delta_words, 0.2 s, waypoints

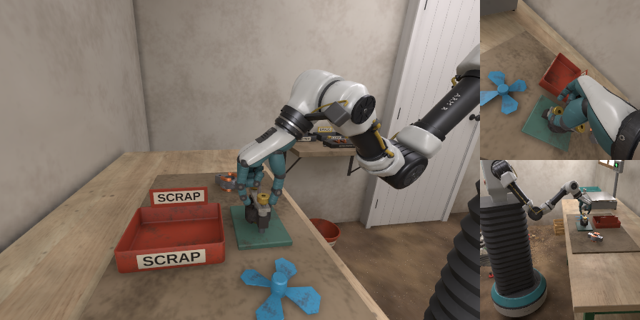R 39 200 372, 1 100 0, -99 1 -16, 21, tips 19 20 125, 15 69 125, 6 43 74, -10 40 66, -21 39 59. Base. Camera 307, 1 31 95, 100 -2 0

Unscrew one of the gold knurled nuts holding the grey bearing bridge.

R left 3 away 23 tipaway 0 close 4t496504499i500501500m500500500r500500500l500500500 B500500500
